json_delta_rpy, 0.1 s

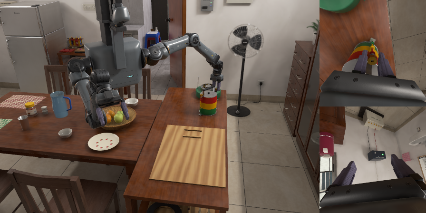R 674 -224 567, 78 0 -62, 0 100 0, 94. L -53 849 189, 0 1 -100, 90 44 1, 30. Base. Camera 1670 -490 1144, -80 38 -46, 44 90 -3

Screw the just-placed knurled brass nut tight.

{"left": {"position": {"x": -1.3, "y": -1.5, "z": -0.2}, "rotation": {"roll": 0.0, "pitch": -0.1, "yaw": 10.2}}}
